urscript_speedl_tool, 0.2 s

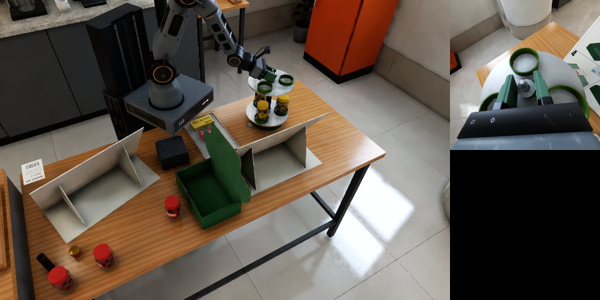R 213 803 1217, 88 48 -2, -2 0 -100, 32. Base. Camera 1864, 0 73 69, 100 0 0

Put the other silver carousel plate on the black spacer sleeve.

speedl(in_tool([-0.140, -0.002, 0.077, 0.00, 0.00, 0.00]), a=5)
rq_move(255)
set_base([0.000, 0.000, 0.00])
